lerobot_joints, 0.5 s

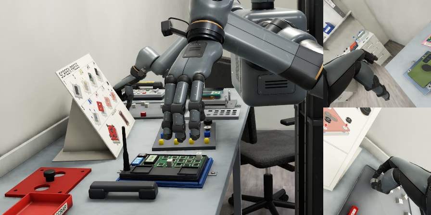R joints 71 110 -108 119 39 -25 75, 513 -468 36, 3 0 -100, 98 -20 3, 1, tips 17 33 124, 24 57 125, 6 44 70, -13 40 62. L joints -42 61 64 134 53 -105 61, 283 597 249, -2 2 -100, -39 -92 -1, 96, tips 17 13 122, 29 -106 123, 6 -107 125, -18 -107 121. Torso joints 637. Base. Camera 297 1381 460, 4 -97 -23, -100 -2 -6
{"right_j1.pos": 71.3, "right_j2.pos": 109.7, "right_j3.pos": -107.8, "right_j4.pos": 118.7, "right_j5.pos": 38.7, "right_j6.pos": -25.1, "right_j7.pos": 74.9, "right_grip.pos": 1, "right_thumb_x.pos": 16.8, "right_thumb_y.pos": 32.6, "right_thumb_z.pos": 123.5, "right_index_x.pos": 24.4, "right_index_y.pos": 57.5, "right_index_z.pos": 125.1, "right_middle_x.pos": 5.6, "right_middle_y.pos": 43.7, "right_middle_z.pos": 69.7, "right_ring_x.pos": -13.2, "right_ring_y.pos": 40.5, "right_ring_z.pos": 61.6, "left_j1.pos": -41.8, "left_j2.pos": 60.7, "left_j3.pos": 64.2, "left_j4.pos": 133.7, "left_j5.pos": 52.8, "left_j6.pos": -105.4, "left_j7.pos": 61.3, "left_grip.pos": 100, "left_thumb_x.pos": 16.9, "left_thumb_y.pos": 12.6, "left_thumb_z.pos": 122.0, "left_index_x.pos": 29.1, "left_index_y.pos": -106.0, "left_index_z.pos": 123.5, "left_middle_x.pos": 5.6, "left_middle_y.pos": -106.9, "left_middle_z.pos": 124.6, "left_ring_x.pos": -18.0, "left_ring_y.pos": -107.0, "left_ring_z.pos": 121.0, "t1.pos": 637.0, "forward.pos": 0.0, "left.pos": 0.0, "turn_left.pos": 0.0}

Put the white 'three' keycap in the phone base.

{"right_j1.pos": 86.4, "right_j2.pos": 118.7, "right_j3.pos": -101.7, "right_j4.pos": 125.6, "right_j5.pos": 69.1, "right_j6.pos": -39.7, "right_j7.pos": 47.1, "right_grip.pos": 0, "right_thumb_x.pos": 17.7, "right_thumb_y.pos": 35.8, "right_thumb_z.pos": 122.9, "right_index_x.pos": 24.5, "right_index_y.pos": 53.7, "right_index_z.pos": 124.4, "right_middle_x.pos": 5.6, "right_middle_y.pos": 43.7, "right_middle_z.pos": 70.2, "right_ring_x.pos": -13.2, "right_ring_y.pos": 40.5, "right_ring_z.pos": 62.2, "left_j1.pos": -41.7, "left_j2.pos": 60.8, "left_j3.pos": 64.3, "left_j4.pos": 133.6, "left_j5.pos": 52.9, "left_j6.pos": -105.5, "left_j7.pos": 61.3, "left_grip.pos": 100, "left_thumb_x.pos": 16.8, "left_thumb_y.pos": 12.6, "left_thumb_z.pos": 122.0, "left_index_x.pos": 29.1, "left_index_y.pos": -106.0, "left_index_z.pos": 123.5, "left_middle_x.pos": 5.6, "left_middle_y.pos": -106.9, "left_middle_z.pos": 124.6, "left_ring_x.pos": -18.0, "left_ring_y.pos": -107.0, "left_ring_z.pos": 121.0, "t1.pos": 636.1, "forward.pos": 0.0, "left.pos": 0.0, "turn_left.pos": 0.0}
